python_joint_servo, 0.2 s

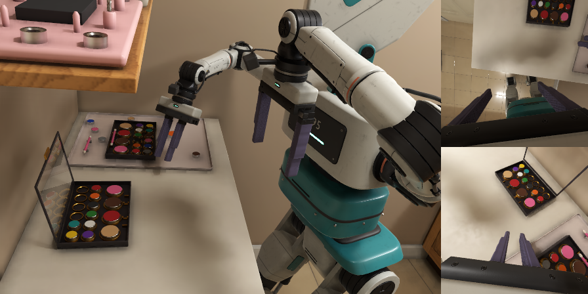R joints 114 89 -112 129 -91 64 4, 414 -310 83, 37 26 -89, 58 -82 0, 28. L joints 126 25 -79 109 -50 101 -89, 291 64 293, 0 0 -100, 0 -100 0, 128. Torso joints 302. Base. Camera 713 643 683, -40 -78 -49, -91 40 11
right.servo_j([1.982, 1.562, -1.957, 2.246, -1.590, 1.117, 0.074])
right.gripper.move(0.028)
left.servo_j([2.200, 0.442, -1.386, 1.903, -0.869, 1.771, -1.551])
left.gripper.move(0.128)
torso.move(0.302)
base.move(0.000, 0.000, 0.000)

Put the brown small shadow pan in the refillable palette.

right.servo_j([1.981, 1.747, -1.906, 2.266, -1.475, 1.240, -0.248])
left.servo_j([2.200, 0.442, -1.386, 1.903, -0.870, 1.772, -1.551])
